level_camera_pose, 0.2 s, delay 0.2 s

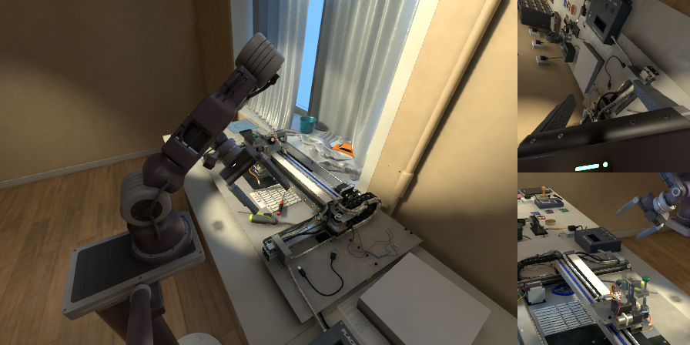R 29 402 444, 67 63 -40, -69 73 -1, 110. Camera 613, 0 58 81, 100 0 0
R507600361567563460431573499110

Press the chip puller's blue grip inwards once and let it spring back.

R512604368578557473463576553110
